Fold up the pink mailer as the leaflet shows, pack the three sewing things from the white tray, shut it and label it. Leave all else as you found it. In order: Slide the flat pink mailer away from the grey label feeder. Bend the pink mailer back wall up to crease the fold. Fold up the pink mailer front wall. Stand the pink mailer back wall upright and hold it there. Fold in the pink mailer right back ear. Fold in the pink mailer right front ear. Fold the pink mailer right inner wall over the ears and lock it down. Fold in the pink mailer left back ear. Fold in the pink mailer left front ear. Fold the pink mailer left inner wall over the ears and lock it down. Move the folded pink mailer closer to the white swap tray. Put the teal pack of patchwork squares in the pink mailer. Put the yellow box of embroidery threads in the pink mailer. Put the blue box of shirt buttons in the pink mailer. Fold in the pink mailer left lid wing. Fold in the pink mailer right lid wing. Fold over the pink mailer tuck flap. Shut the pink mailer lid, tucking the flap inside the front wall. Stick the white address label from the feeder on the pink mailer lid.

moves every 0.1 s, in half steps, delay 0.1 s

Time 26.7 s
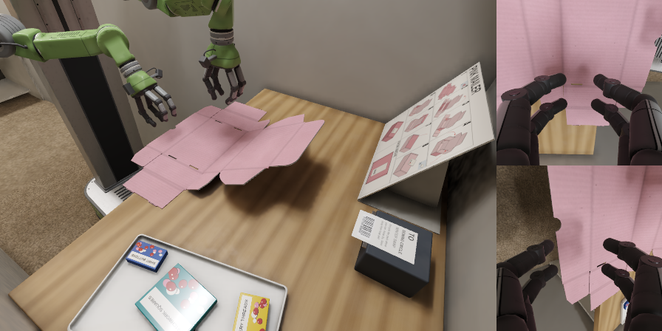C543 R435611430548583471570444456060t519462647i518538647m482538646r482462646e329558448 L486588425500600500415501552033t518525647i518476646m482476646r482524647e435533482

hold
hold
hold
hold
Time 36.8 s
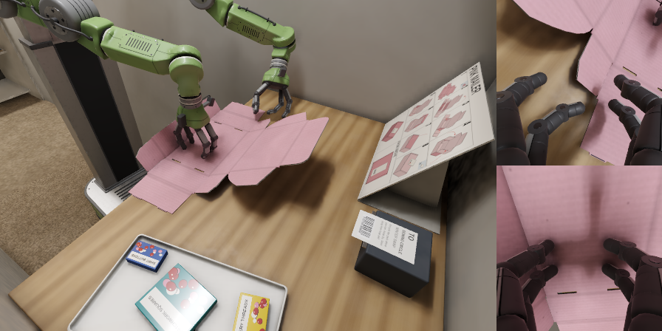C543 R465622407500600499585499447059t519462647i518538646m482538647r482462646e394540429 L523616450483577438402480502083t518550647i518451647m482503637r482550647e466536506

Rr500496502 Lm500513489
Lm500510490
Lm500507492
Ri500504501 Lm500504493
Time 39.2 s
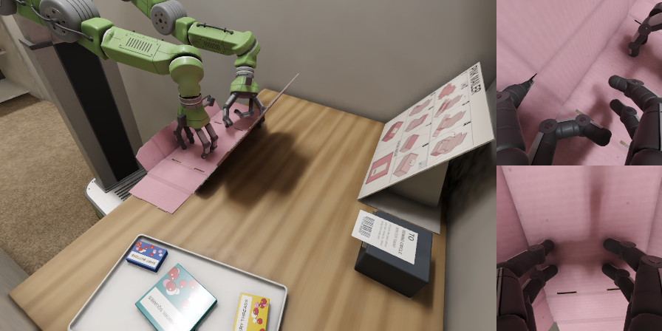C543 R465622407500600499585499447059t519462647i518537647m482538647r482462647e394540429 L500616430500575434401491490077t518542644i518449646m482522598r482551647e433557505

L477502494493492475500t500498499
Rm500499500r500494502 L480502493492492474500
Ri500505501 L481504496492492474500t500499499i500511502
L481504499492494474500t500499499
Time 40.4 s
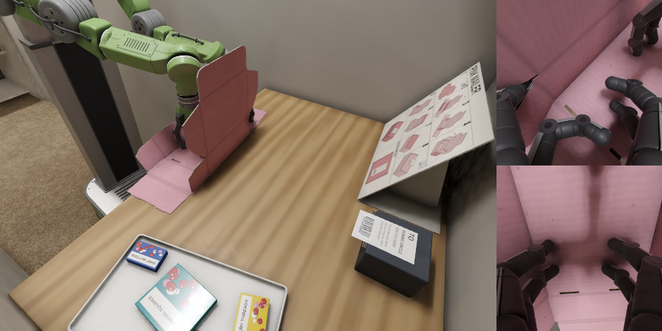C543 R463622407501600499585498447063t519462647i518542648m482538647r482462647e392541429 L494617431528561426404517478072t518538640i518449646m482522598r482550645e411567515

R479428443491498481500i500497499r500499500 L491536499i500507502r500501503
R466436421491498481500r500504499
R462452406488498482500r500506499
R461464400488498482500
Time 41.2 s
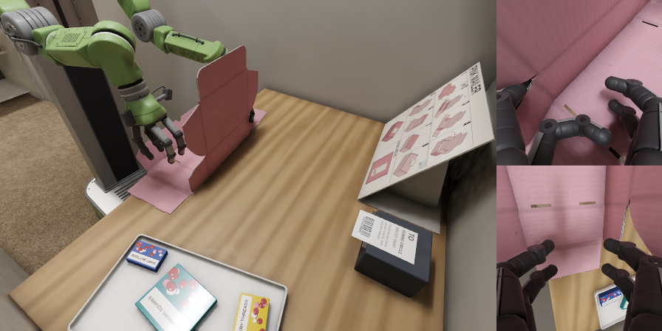C543 R450602373527595485583469453059t519462647i518538647m482538647r482462647e370548425 L494617431527562426404517478074t518537640i518448646m482522598r482549647e411566515

R511504399488498482500
R543524410488498482500
R565542426488498482500
R573548439488498482500
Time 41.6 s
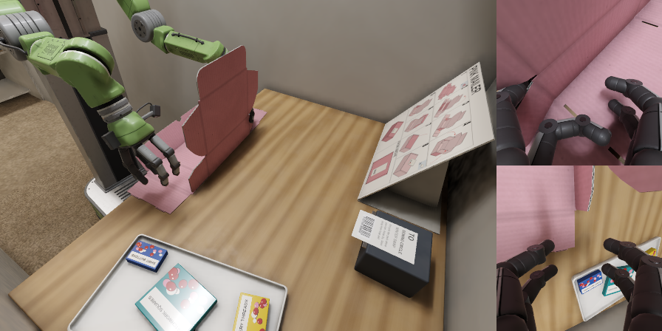C543 R454603354540589479578455457059t519462647i518538647m482538647r482462647e370548417 L494617431527562426404517478074t518537640i518448646m482522598r482548647e411566515

R571546450490498483500
R557538462492498487500
R541528473493500490500
R526518484
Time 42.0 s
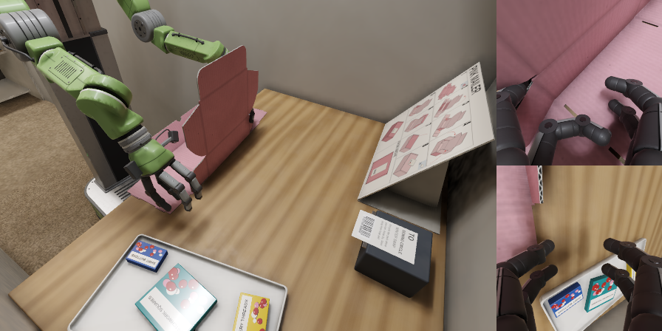C543 R467611344549583474574445461059t519462647i518538647m482538647r482462647e378546409 L494617431527562427404517478074t518537640i518448646m482522598r482549647e411566515

hold
hold
hold
hold
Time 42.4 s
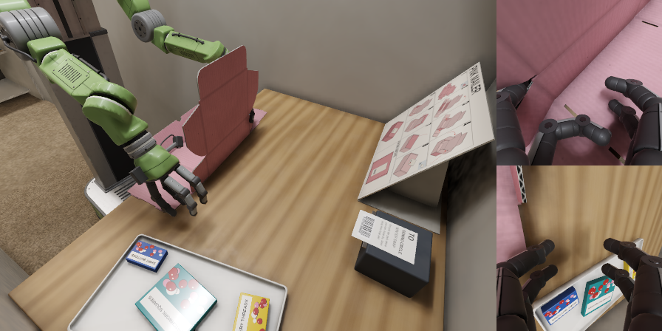C543 R469613342550582473573443462059t519462647i518538647m482538647r482462647e381544408 L494617431527562426404517478074t518537640i518448646m482522598r482549647e411566515

hold
hold
R505506496
hold
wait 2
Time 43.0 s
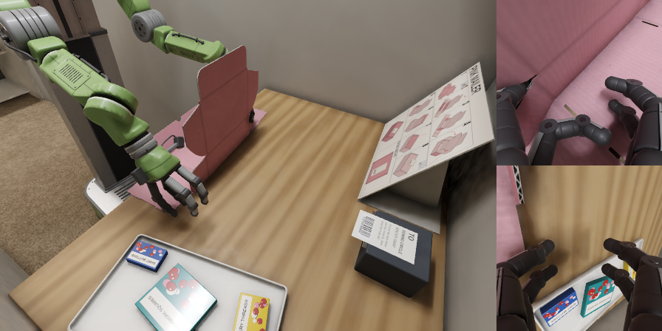C543 R470613342550582473573443462059t519462647i518538647m482538647r482462647e381544407 L494617431527562426404517478074t518537640i518448646m482522598r482549647e411566515

R504502495
R505504494501502498500
R502514494
R500526497500502500500
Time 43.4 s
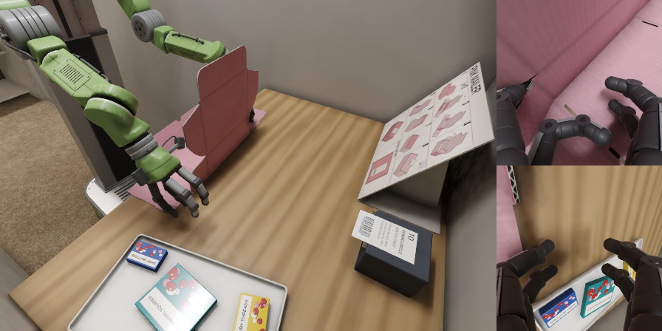C543 R470613342551582473572442461059t519462647i518538647m482538647r482462647e382543407 L494617431527562426404517478074t518537640i518448646m482522598r482549647e411566515

R498532499 L494530498
R497530500 L493522500
R488518506 L491522499505502494500
R473508513500502500500t500498500 L488522499
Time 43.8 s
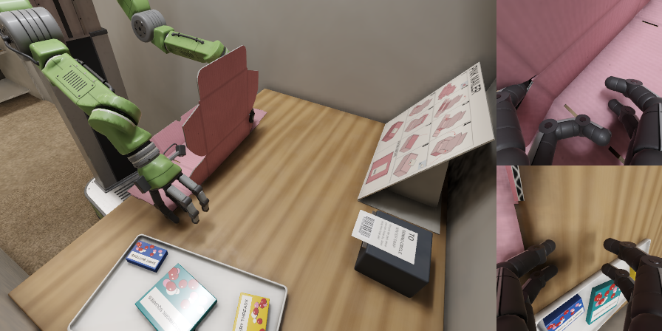C543 R470618342550582472572442461058t519464646i518538647m482538647r482463647e382544406 L494617431527562427404517478074t518537640i518448646m482522598r482548647e411566515

R467506515500504500500 L483522503504504495500
R466506513500506500500t500495501r500497501 L481522506505506494500
R473506510t500494501r500497500 L484522506505506494500i500501501r500504499
R483504507502502501500 L485524507506506495500i500502500r500508497
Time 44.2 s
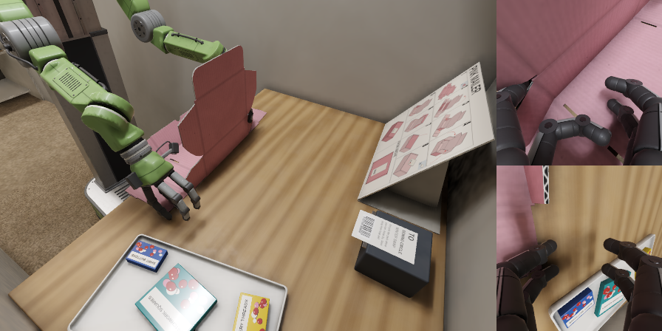C543 R464618344550581470570442459057t519465646i518538647m482538647r482464647e376549411 L492617431526561426404517480074t518537640i518448646m482522598r482547648e410567516

R496498502t500493501r500496500 L488530506i500504501r500509497
R507492497503500502500 L491534506i500509500r500512497
R503488510513498507500t500494500r500499500 L491536506i500513501r500515499
R494488523525496513500t500498500r500501500 Li500516501r500511500
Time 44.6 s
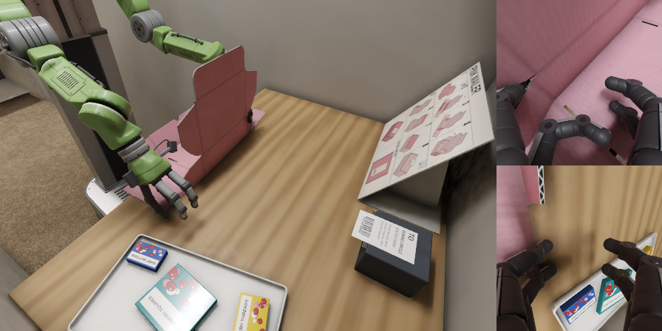C543 R464617344549583472571444457062t519459647i518538647m482538647r482461647e376549411 L492618430526561425403518481075t518537640i518446646m482522598r482549644e410567516

R486488529531496515500t500502500
R485486531533496516500t500504500 L487536508
R485488531533494516500
R486488529533494516500
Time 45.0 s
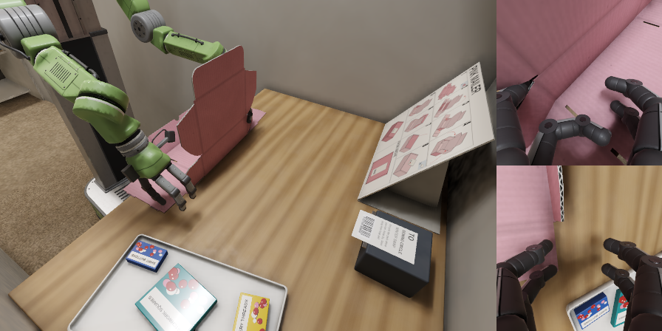C543 R461615351540591493577462449061t519461647i518538647m482538647r482461647e379543407 L492617431526561425404518481071t518537640i518450646m482522598r482551644e410567516

R486490529531496515500
R488488526529496514500e525462469 Le496504502
R490492520522496511500e522472474
R492492514516498509500e516478482 Le496504502
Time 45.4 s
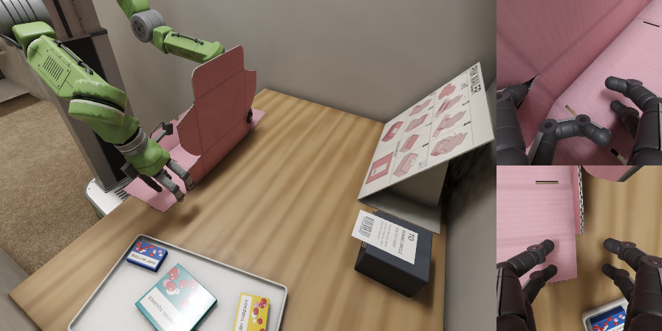C543 R458613358530594514582482446060t519462647i518538647m482538647r482462647e384534400 L492617431527561425404518480071t518537640i518450646m482522598r482551644e410567516

R496496509
R498498503
hold
hold
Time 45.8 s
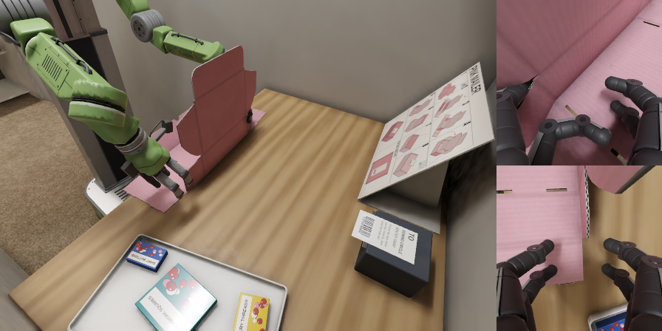C543 R457613359527594518583487445060t519462647i518538647m482538647r482462647e386532398 L492617431527561425404518480071t518537640i518450646m482522598r482551644e410567516

hold
hold
R499498502
R498496503
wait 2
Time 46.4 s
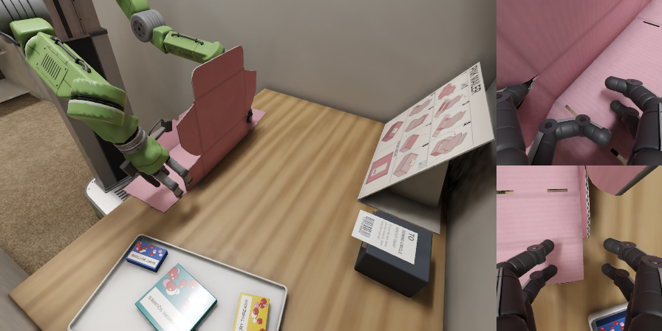C543 R457612359527594518583487445060t519462647i518538647m482538647r482462647e386532399 L492617431527561425404518480071t518537640i518450646m482522598r482551644e410567516

hold
Li500490500r500498503
Li500488499r500494504
Li500486498r500493504
Li500489499r500493504
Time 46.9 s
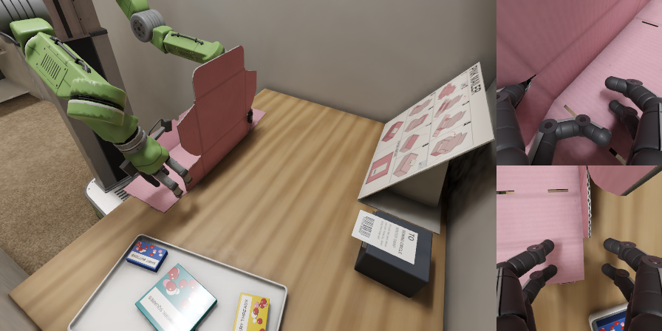C543 R457612359527594518583487445060t519462647i518538647m482538647r482462647e385532399 L492618431526561425403517481079t518537640i518442646m482522598r482548645e410566516

Li500495500r500497503
Li500504502r500502502
hold
hold
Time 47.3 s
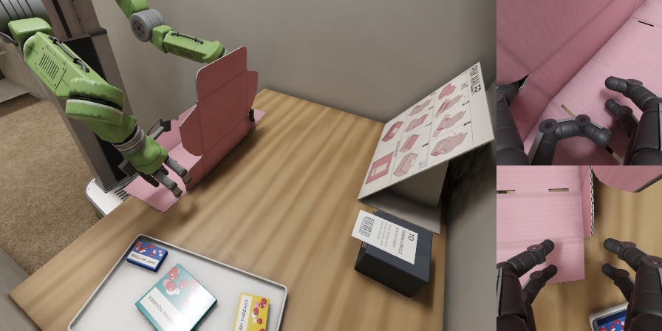C543 R456612359528594518583486445060t519462647i518538647m482538647r482462647e386532398 L491618431524562425403516482089t518537640i518432645m482522598r482545647e410566515

hold
hold
R511506513502498501500
R520512524
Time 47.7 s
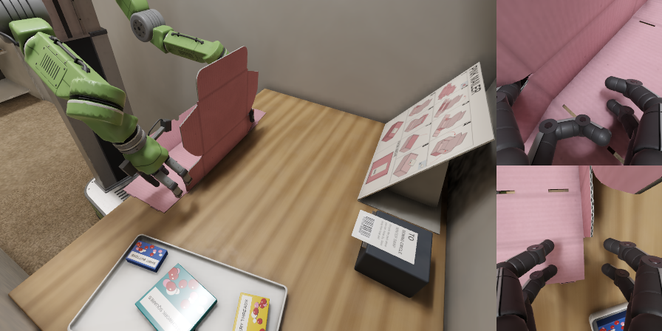C543 R457612360527594519583487446060t519462647i518538647m482538647r482462647e386531398 L491617431525562425403517482087t518537640i518435646m482522598r482546647e410566515

R523514529500498500500
R521514530
R502508528496498502500
R482502529492500504500
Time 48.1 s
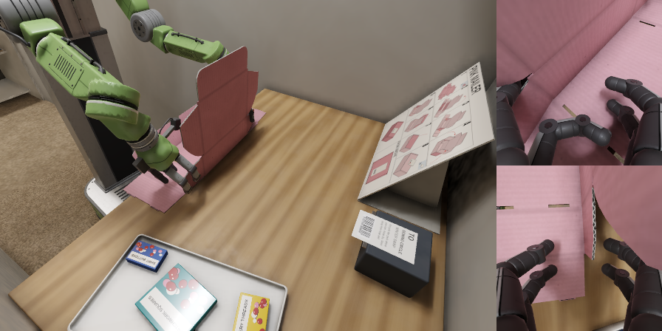C543 R461615366527594519583487446060t519462647i518538647m482538647r482462647e388532401 L491617431525562425403517482087t518537640i518435646m482522598r482546647e410566515

R468500534487500508500
R466498540483500510500
R472498549481500513500
R481498553481500513500e474530560
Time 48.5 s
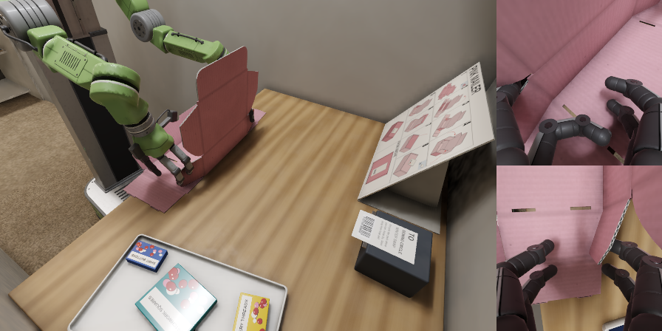C543 R454614373522597509584486448062t519462647i518540647m482538647r482462647e381540411 L491617431525562425403517482087t518537640i518435646m482522598r482546647e410566515

R495498555481500513500i500498500e486522554
R506498553482498512500e496514546
R515500551487498508500i500497500
R522502545492500504500
